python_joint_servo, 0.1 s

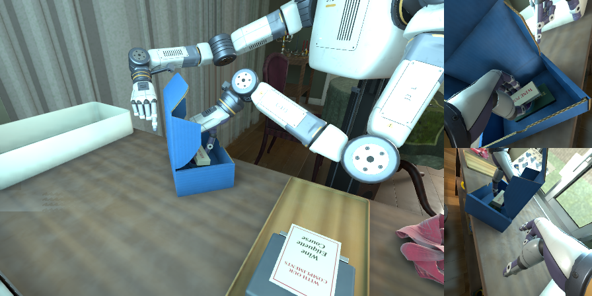R joints 61 25 -53 45 101 -80 -81, 641 -164 813, -5 14 -99, 1 99 14, 69, tips 15 -11 124, 15 104 124, 6 44 74, -10 40 66, -21 39 59. L joints 24 11 -49 106 -9 -84 51, 529 13 789, 14 0 -99, -99 -1 -14, 31, tips 15 -23 124, 21 -69 125, 5 -69 125, -12 -69 122, -28 -67 109. Torso joints 665. Camera 632 576 1099, -26 -84 -47, -96 29 2
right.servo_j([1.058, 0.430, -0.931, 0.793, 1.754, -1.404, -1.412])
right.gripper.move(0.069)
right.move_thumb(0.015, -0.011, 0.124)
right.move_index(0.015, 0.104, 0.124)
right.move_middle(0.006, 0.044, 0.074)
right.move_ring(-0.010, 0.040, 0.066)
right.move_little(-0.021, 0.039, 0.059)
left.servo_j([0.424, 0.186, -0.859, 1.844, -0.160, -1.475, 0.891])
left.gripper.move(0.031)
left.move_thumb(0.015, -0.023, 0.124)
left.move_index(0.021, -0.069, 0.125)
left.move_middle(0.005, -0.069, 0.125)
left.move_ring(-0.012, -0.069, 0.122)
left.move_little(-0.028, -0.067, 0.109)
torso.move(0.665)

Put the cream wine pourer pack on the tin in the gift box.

right.servo_j([1.058, 0.429, -0.931, 0.792, 1.754, -1.404, -1.413])
right.move_index(0.015, 0.104, 0.125)
right.move_middle(0.006, 0.043, 0.075)
right.move_ring(-0.010, 0.040, 0.065)
left.servo_j([0.443, 0.168, -0.837, 1.803, -0.099, -1.505, 0.861])
left.gripper.move(0.016)
left.move_thumb(0.015, -0.035, 0.122)
left.move_index(0.021, -0.065, 0.124)
left.move_middle(0.004, -0.065, 0.124)
left.move_ring(-0.012, -0.067, 0.121)
left.move_little(-0.028, -0.066, 0.109)
